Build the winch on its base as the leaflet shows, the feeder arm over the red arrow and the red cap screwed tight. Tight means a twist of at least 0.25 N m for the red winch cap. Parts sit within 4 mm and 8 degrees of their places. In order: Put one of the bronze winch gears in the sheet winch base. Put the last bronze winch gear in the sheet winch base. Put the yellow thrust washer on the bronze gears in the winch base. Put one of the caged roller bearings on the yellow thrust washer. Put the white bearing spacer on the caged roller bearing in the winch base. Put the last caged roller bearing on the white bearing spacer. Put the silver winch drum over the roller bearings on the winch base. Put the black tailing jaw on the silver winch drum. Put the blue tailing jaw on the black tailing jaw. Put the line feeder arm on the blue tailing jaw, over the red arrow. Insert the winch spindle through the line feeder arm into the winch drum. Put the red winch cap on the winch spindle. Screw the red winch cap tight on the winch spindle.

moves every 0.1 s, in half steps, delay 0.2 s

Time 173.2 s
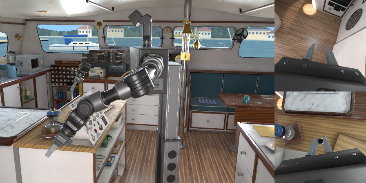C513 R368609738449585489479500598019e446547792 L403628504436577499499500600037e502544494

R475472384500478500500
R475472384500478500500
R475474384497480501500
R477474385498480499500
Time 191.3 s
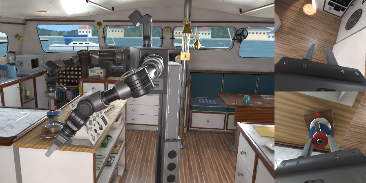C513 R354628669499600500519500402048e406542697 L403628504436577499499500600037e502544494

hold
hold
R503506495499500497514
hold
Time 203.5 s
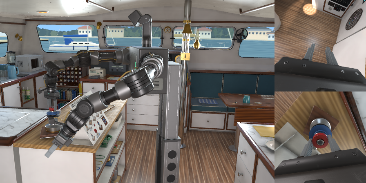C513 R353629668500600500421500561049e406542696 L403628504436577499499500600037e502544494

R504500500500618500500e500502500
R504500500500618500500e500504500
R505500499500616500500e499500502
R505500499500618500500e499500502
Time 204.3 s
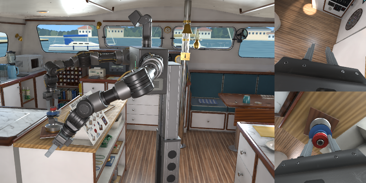C513 R353629669500600500570500572049e406543696 L403628504436577499499500600037e502544494

R503500495500618500500e502498497
R503500495500618500500e502500497
R503500495500616500500e501502498 L501500498
R501500494500616500500e500498500
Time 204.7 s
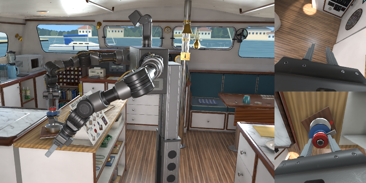C513 R354629669500600501600500496049e406542696 L403627504436577499499500600037e502544494

R500500496500618500500
R500500496499618502500e499504502
R500500496499616502500e498500503
R500500496500616500500e501494498
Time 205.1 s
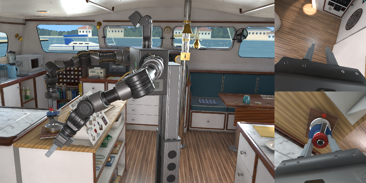C513 R354629669501600500564500423049e406543696 L403628504436577499499500600037e503545494

R499500497500616500500 L502504501
R499500497500592500500 L500500500
R498500499500550500500
hold
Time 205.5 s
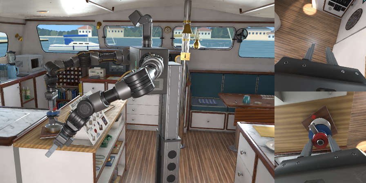C513 R354629669500600500487500401049e406543696 L403628504436577499499500600037e502545494

R500500500
hold
hold
hold
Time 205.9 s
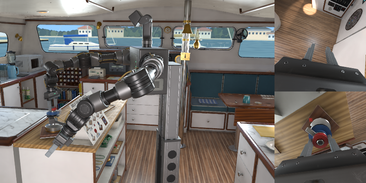C513 R354629668500600500465500406049e406545695 L403627504436577499499500600037e502545494

R500500500500500500514
R500500500500500500513
hold
R500500500
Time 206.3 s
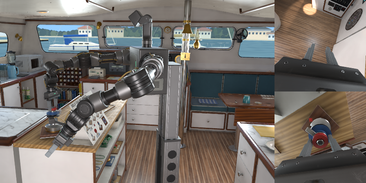C513 R354629668501600500465500406060e406544695 L403628504436577499499500600037e502545494

R500500500500474500500
R500500500500430500500
R500498500499396502500
R500498500499384502500e495472516
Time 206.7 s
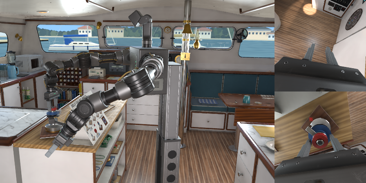C513 R354629668501600500477500403062e406544695 L403628504436577499499500600037e502545494

R499498502500384500500
R501500503500384500500
R500500500500384500500
R500500500500384500500e498494499
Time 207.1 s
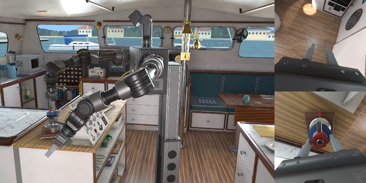C513 R354629668500600500555500417062e406540697 L403628504436577499499500600037e502544494

R500500500500384500500e501500498
R502500501500384500500e499502502
R500498500500384500500e499500497
R500500500500384500500e499502497
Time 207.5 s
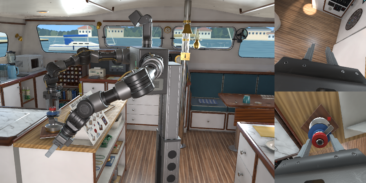C513 R354629668500600500599500485062e406538697 L403628504436577499499500600037e502544494

R502500501500384500500e502504501
R500500500500384500500
R500500500500384500500e498496499
R500500500500382500500e498498499
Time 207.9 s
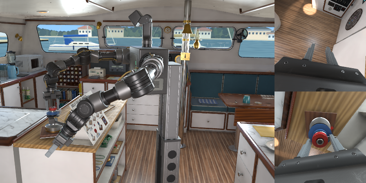C513 R354629668500600500578500562062e406538697 L403628504436577499499500600037e502544494

R501500503500382500500e501502503
R499500502500382500500e499500502
R500500500500384500500e500500500
R501500498500384500500e498502499
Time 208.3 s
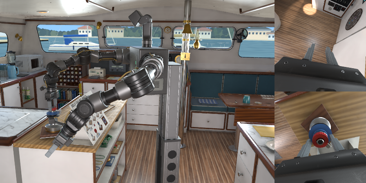C513 R354629668500600501506499600062e406538697 L403628504436577499499500600037e502545494

R500496500498384499500e497500501
R502502501498382499500e502502504
R501502503500382500500e498500503
R500498500499382502500e500496504
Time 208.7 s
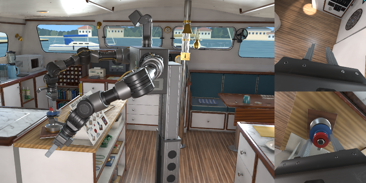C513 R354629668500600500431500572062e406538697 L403628504436577499499500600037e502544494

R500500500500384500500e500498500 Le500500500
R500500500500384500500
R500502500500410500495e497494501
R498494499500452500500
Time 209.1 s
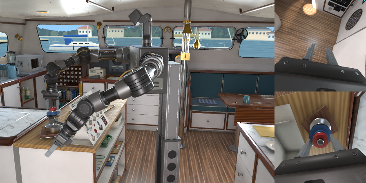C513 R354629668500600500400500497062e405537697 L403628504436577499499500600037e502544494

hold
R502500501500500500495
hold
R499500502500500500495
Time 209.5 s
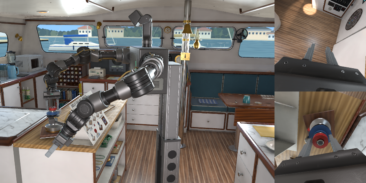C513 R354629668500600500406500466052e406536697 L403628504436577499499500600037e502544494

hold
R502500501500500500495
hold
R502500501500500500495
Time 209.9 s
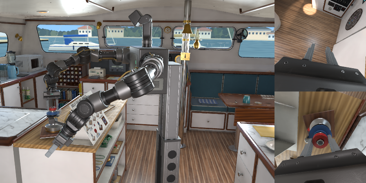C513 R354629668500600500406500466049e406536697 L403628504436577499499500600037e502544494

R502500501500526500500
R502500501500570500500
R502500501500604500500
R502500501500616500500
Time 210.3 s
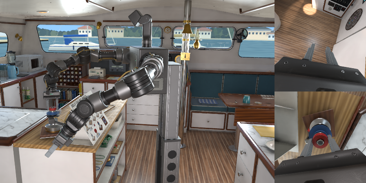C513 R354629668500600500402500478048e405536697 L403628504436577499499500600037e502544494

R502500501500618500500
R502500501500620500500
R503500502500618500500e500510500
R504500500500618500500
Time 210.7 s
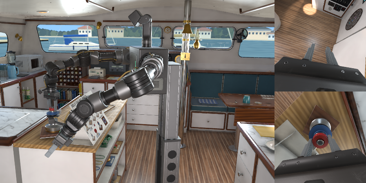C513 R353629668500600500417500556048e406541696 L403628504436577499499500600037e502544494

R504500500500616500500e499500502
R504500500500618500500e499496502
R504500500500618500500
R505500499500618500500e500504500
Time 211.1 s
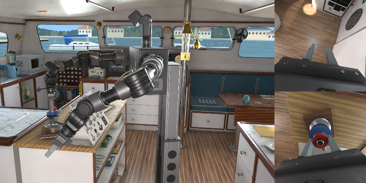C513 R353629669500600500486500599048e406543696 L403628504436577499499500600037e502544494

R505500499500616500500e500500500
R505500499500616500500e500498500
R504500498498618499500e499500497
R505500496498616499500e499502497 L503498499
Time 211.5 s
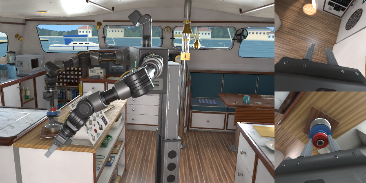C513 R353629669500600500565500576048e406543696 L403628504436577499499500600037e502544494

R503500495500616500500e500500496 L503498499
R502500497500616500500e500496500
R502500497500618500505e501498498
R502500497500618500500e501500498
